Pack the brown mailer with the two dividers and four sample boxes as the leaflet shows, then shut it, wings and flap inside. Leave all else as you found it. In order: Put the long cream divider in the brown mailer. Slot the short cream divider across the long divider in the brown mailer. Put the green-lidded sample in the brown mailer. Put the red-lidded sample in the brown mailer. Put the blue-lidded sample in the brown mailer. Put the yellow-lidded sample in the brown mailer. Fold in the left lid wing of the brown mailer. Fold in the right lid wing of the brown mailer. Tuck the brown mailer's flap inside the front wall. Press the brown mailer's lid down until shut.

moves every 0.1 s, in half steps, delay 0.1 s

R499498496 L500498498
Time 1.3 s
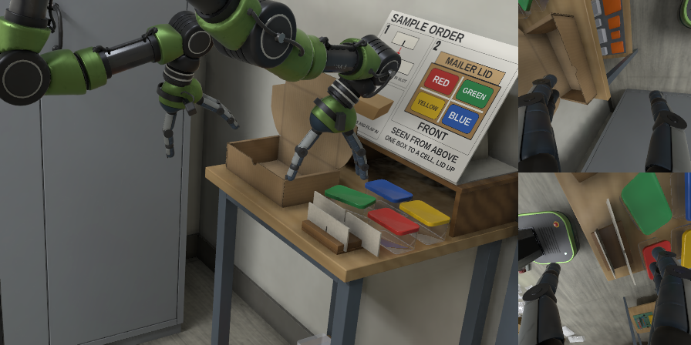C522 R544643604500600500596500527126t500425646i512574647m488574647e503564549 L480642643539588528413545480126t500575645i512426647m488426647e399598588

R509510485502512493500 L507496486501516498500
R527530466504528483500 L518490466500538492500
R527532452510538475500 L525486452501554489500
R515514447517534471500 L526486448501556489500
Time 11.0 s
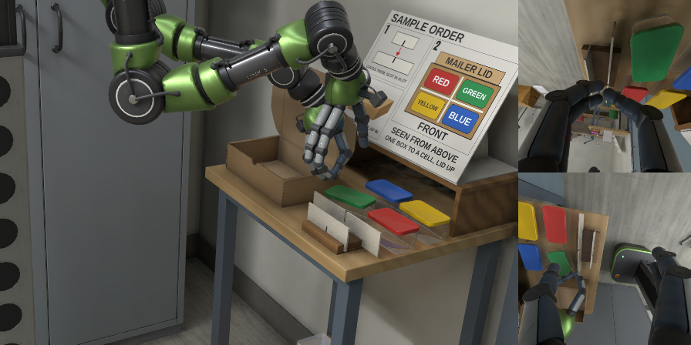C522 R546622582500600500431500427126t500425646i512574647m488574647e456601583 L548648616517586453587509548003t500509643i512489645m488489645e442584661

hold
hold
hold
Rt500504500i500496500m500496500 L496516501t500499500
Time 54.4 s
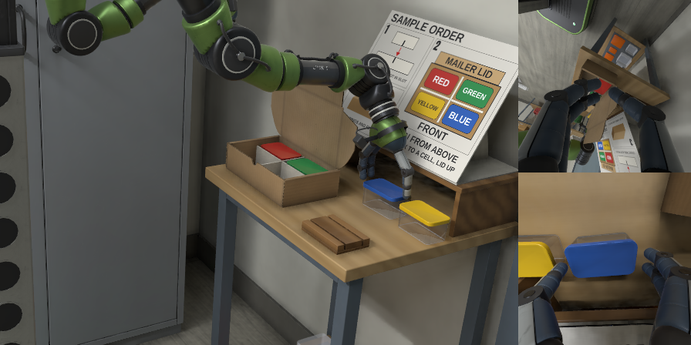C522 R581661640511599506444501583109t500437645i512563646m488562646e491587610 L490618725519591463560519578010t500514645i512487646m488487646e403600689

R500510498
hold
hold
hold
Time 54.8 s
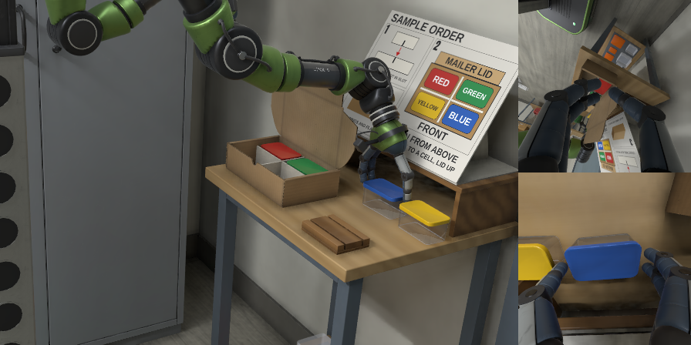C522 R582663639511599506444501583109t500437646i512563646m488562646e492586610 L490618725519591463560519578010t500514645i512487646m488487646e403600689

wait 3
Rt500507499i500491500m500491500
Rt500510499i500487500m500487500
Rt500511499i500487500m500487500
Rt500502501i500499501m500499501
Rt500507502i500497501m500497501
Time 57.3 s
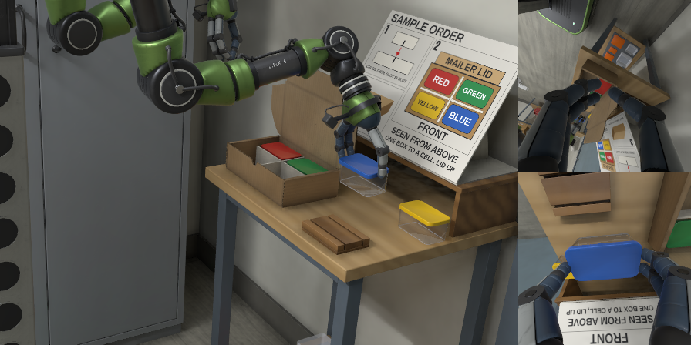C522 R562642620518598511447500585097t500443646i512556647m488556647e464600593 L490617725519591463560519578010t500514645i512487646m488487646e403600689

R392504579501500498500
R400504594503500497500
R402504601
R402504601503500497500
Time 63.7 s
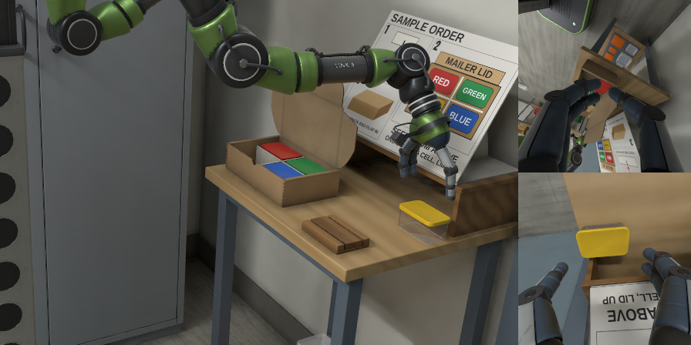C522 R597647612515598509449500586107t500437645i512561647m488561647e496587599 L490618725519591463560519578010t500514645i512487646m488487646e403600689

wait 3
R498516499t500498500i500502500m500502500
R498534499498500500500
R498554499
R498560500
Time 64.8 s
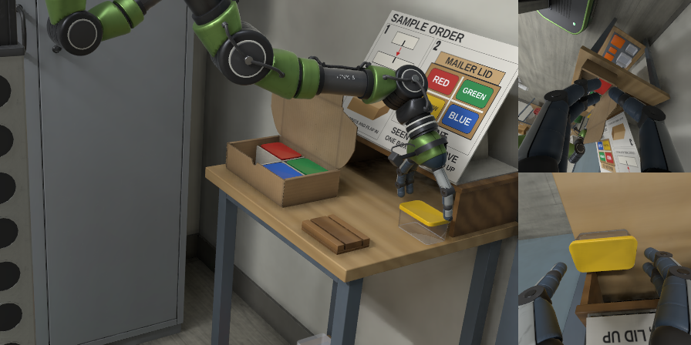C522 R597659612515599508450500587111t500435645i512563647m488563647e498585600 L490618725519591463560519578010t500514645i512487646m488487646e403600689

R498516500
R498506500
hold
hold
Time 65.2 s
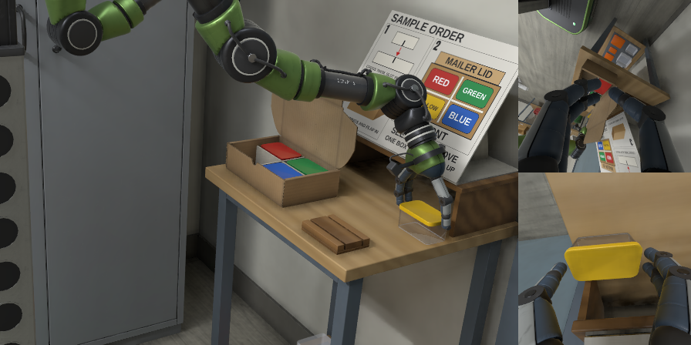C522 R597663612515599508450500587111t500435645i512563647m488563647e499584600 L490618725519591463560519578010t500514645i512487646m488487646e403600689

hold
hold
hold
R496496499
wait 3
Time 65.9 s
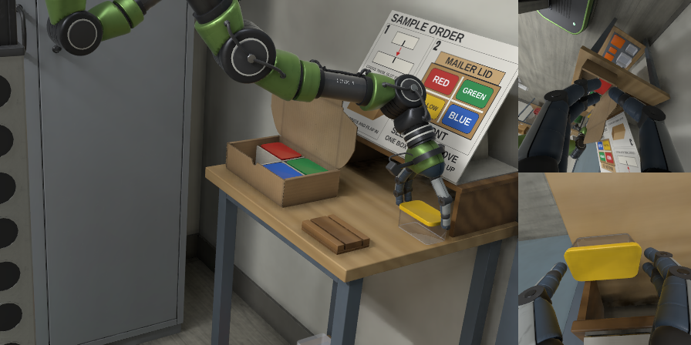C522 R596663612515599508450500587111t500435645i512563647m488563647e499584600 L490618725519591463560519578010t500514645i512487646m488487646e403600689

hold
Rt500509500i500493500m500493500
Rt500512500i500489500m500489500
Rt500512500i500489500m500489500
Rt500501500i500501500m500501500
Rt500505501i500499500m500499500
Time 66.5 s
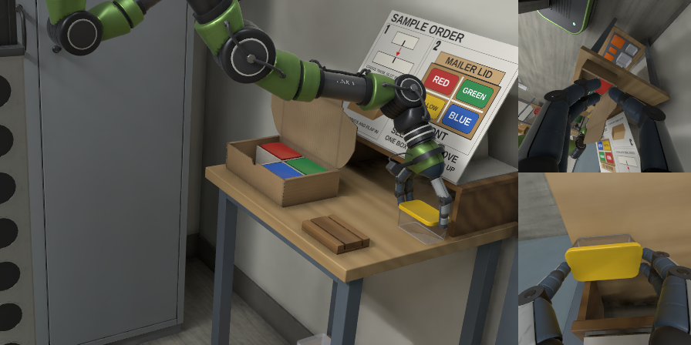C522 R596663612515599508450500587098t500442645i512557647m488557647e499584600 L490618725519591463560519578010t500514645i512487646m488487646e403600689

Rt500510501i500494501m500494501
Rt500512501i500490501m500491501
Rm500490501
Rt500512501i500488501m500488501
Ri500489501m500489501
R498490500
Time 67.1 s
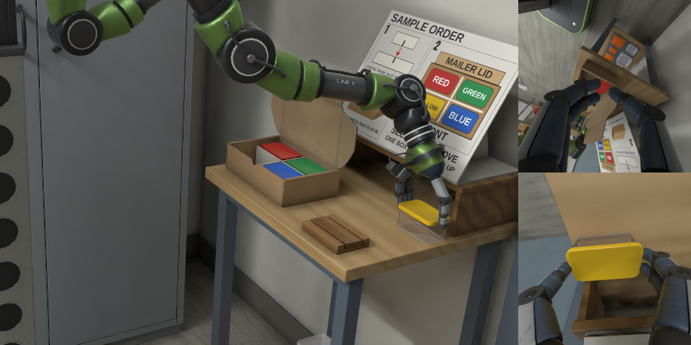C522 R596663612515599508450500587097t500444645i512558647m488558647e499584600 L490618725519591463560519578010t500514645i512487646m488487646e403600689

R498474499
R498446499
R498410499
R481396505
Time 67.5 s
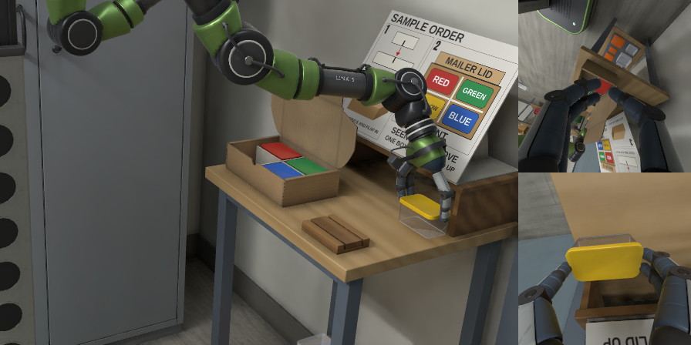C522 R597658612515599508450500587097t500444645i512558647m488558647e498585600 L490618725519591463560519578010t500514645i512487646m488487646e403600689

R451404517
R414432528502498500500
R386462537501498498500
R368482542501498498500
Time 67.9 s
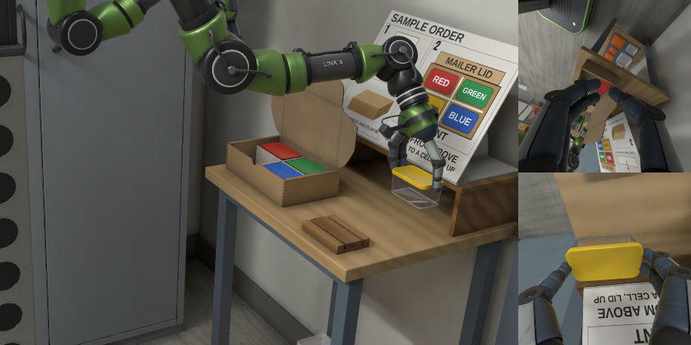C522 R589644615516598509450500587097t500444645i512558647m488558647e490590599 L490618725519591463560519578010t500514645i512487646m488487646e403600689

R363494545501498498500
R361498546503498497500
R361500548
R365502553
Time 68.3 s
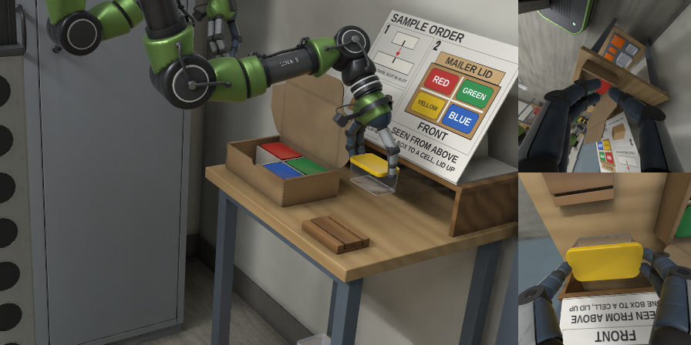C522 R567642622518598510449501586097t500444645i512558647m488558647e472598596 L490618725519591463560519578010t500514645i512487646m488487646e403600689

R370502564502498500500
R378504579501498498500
R387504591501498498500
R395504599501498498500
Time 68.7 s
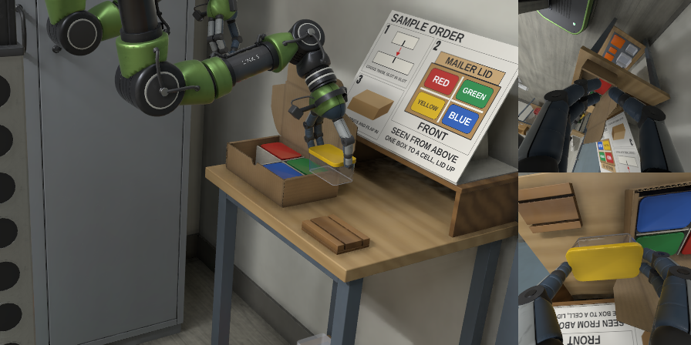C522 R547643633519598511448501586097t500444645i512558647m488558647e458601593 L490618725519591463560519578010t500514645i512487646m488487646e403600689

R399504604504498499500
R401504606
R401504608504498499500
R401504608
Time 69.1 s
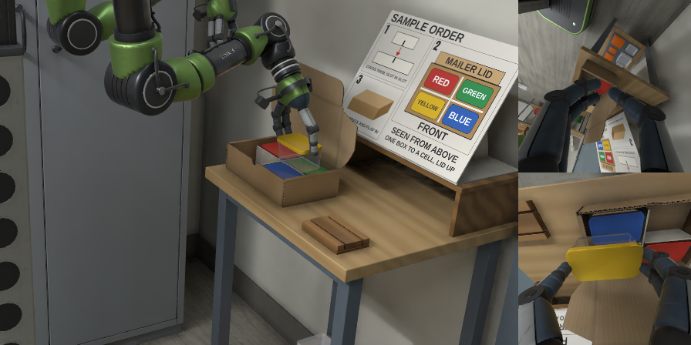C522 R531643650521597512448501585097t500444645i512558647m488558647e454601593 L490618725519591463560519578010t500514645i512487646m488487646e403600689

R401504608501498498500
R408504602
R418504591502498500500
R439502567
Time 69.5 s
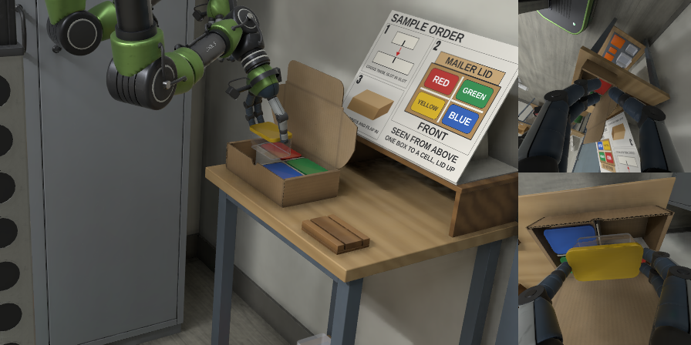C522 R516644668522597512447501585097t500444645i512558647m488558647e454601599 L490618725519591463560519578010t500514645i512487646m488487646e403600689

R462500538
hold
hold
hold
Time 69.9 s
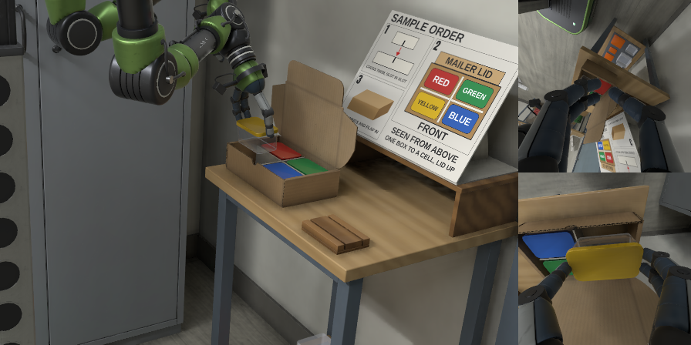C522 R509644675522597513447501585097t500444645i512558647m488558647e454600603 L490618725519591463560519578010t500514645i512487646m488487646e403600689

hold
hold
hold
R500500498
hold
hold
R500500498
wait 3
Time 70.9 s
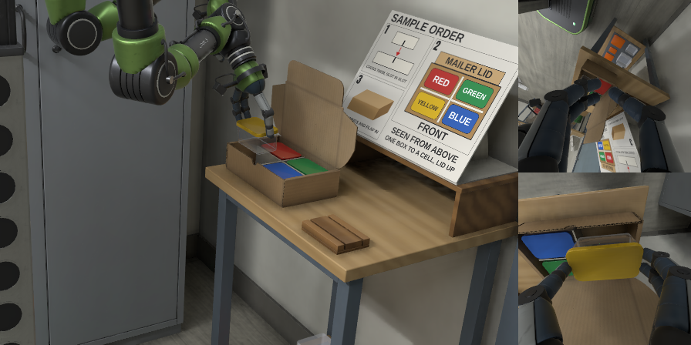C522 R510644675521597513447500585097t500444645i512558647m488558647e454600603 L490618725519591463560519578010t500514645i512487646m488487646e403600689

R501506498504500507500
R505516497508502515500
R507530496511502520500
R507542496511502520500
R505550497508500515500
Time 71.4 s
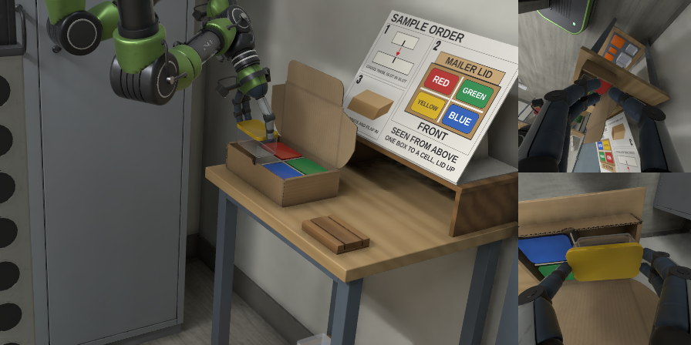C522 R510647674516597516447494585097t500444645i512558647m488558647e455600603 L490618725519591463560519578010t500514645i512487646m488487646e403600689

R501552498
R500544498
R498532499
R498518499
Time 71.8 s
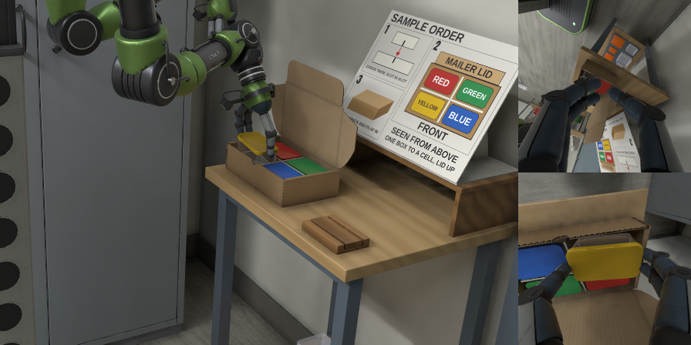C522 R511655674509598519448488585097t500444645i512558647m488558647e456600602 L490618725519591463560519578010t500514645i512487646m488487646e403600689

hold
hold
hold
hold
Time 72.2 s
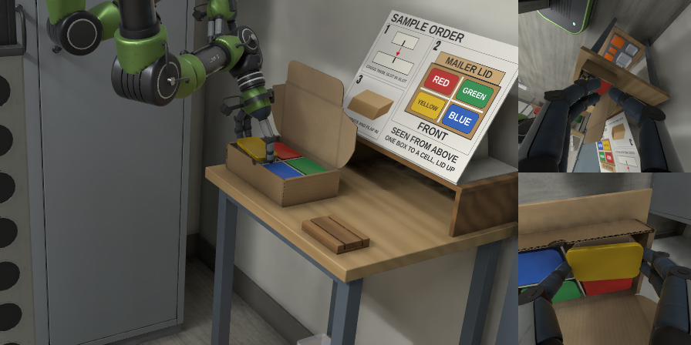C522 R511657674509598520448488585097t500444645i512558647m488558647e455600602 L490618725519591463560519578010t500514645i512487646m488487646e403600689

Rt500506501i500495501m500495501
Rt500501500i500500501m500500501
Rt500499500i500502500m500502500
Rt500497500i500502500m500502500
Rt500496500i500503500m500503500
Rt500496500i500503500m500503500
Rt500496500i500501500m500501500
